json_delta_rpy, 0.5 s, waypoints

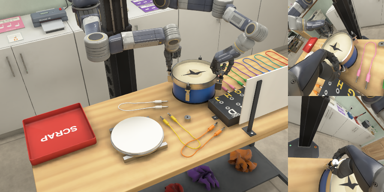R 351 58 131, 1 0 -100, -81 58 -1, 25, tips 13 27 124, 24 67 125, 8 69 126, -10 43 56, -22 42 51. L 538 215 131, 0 0 -100, 70 71 1, 20, tips 14 -29 124, 24 -64 125, 6 -65 125, -10 -40 65, -21 -39 58. Base. Camera 1361 -614 866, -71 37 -60, 50 86 -6

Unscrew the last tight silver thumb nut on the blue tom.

{"right": {"position": {"x": -1.1, "y": 0.1, "z": 0.9}, "rotation": {"roll": -0.1, "pitch": 0.3, "yaw": -52.7}, "grip": 0.32, "thumb": {"thumb_x": 1.6, "thumb_y": -3.1, "thumb_z": 0.2}, "index": {"index_x": -0.6, "index_y": 3.5, "index_z": -0.6}, "middle": {"middle_x": -1.0, "middle_y": 0.8, "middle_z": -0.2}, "ring": {"ring_x": 0.1, "ring_y": -2.1, "ring_z": 5.9}, "little": {"little_x": 0.5, "little_y": -1.7, "little_z": 5.3}}, "left": {"position": {"x": -1.8, "y": -0.1, "z": 1.5}, "rotation": {"roll": -0.2, "pitch": 0.1, "yaw": 47.7}, "grip": 0.06, "thumb": {"thumb_x": 4.0, "thumb_y": -20.0, "thumb_z": -6.8}, "index": {"index_x": -2.0, "index_y": 8.9, "index_z": -3.0}, "middle": {"middle_x": 0.1, "middle_y": 8.0, "middle_z": -3.1}, "ring": {"ring_x": 0.1, "ring_y": 0.1, "ring_z": -5.9}, "little": {"little_x": 0.2, "little_y": -0.1, "little_z": -3.8}}, "base": {"forward": -0.3, "left": -0.3, "turn_left": 0.0}}
